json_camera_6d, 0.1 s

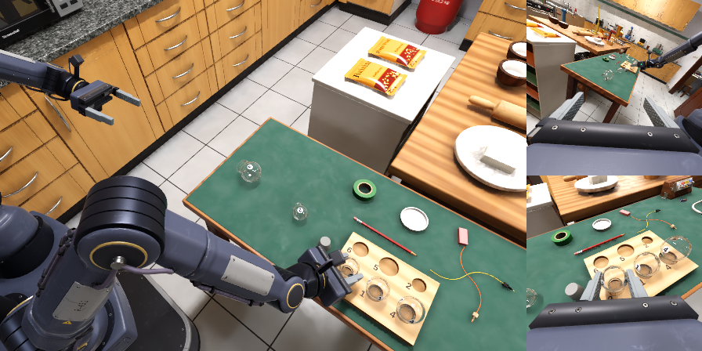R 196 208 732, 74 2 67, 46 71 -53, 44. L -389 -180 898, 91 41 -4, -30 58 -76, 110. Base. Camera 774, -2 -59 -81
{"right": {"position": [0.196, 0.208, 0.732], "rotation": [0.489, -0.701, -0.519, 0.459, 0.712, -0.531], "gripper": 0.044}, "left": {"position": [-0.389, -0.180, 0.898], "rotation": [0.287, -0.707, -0.646, -0.297, 0.576, -0.762], "gripper": 0.110}, "base": [0.000, 0.000, 0.000]}

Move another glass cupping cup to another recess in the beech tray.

{"right": {"position": [0.196, 0.211, 0.736], "rotation": [0.489, -0.701, -0.519, 0.459, 0.712, -0.531], "gripper": 0.038}, "left": {"position": [-0.389, -0.180, 0.898], "rotation": [0.287, -0.707, -0.646, -0.297, 0.576, -0.762], "gripper": 0.110}, "base": [0.000, 0.000, 0.001]}
